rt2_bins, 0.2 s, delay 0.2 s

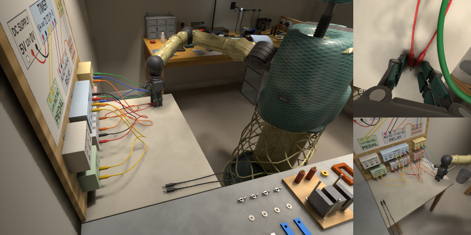R 549 -551 18, 0 0 -100, -32 -95 0, 41. Base. Camera 1171 255 676, -56 -57 -61, -73 69 3

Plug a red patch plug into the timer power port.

0 128 128 128 128 128 128 210 128 128 128
